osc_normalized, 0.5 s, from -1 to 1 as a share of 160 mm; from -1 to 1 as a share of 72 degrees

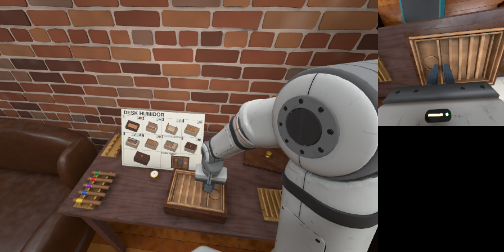R 355 198 101, 0 0 -100, -13 99 0, 14. Base. Camera 5 174 707, 74 22 -63, 29 -96 0

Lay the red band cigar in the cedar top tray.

[-0.075, 0.492, 0.083, 0.012, -0.010, -0.190, 0.57, 0.000, 0.000, 0.000]
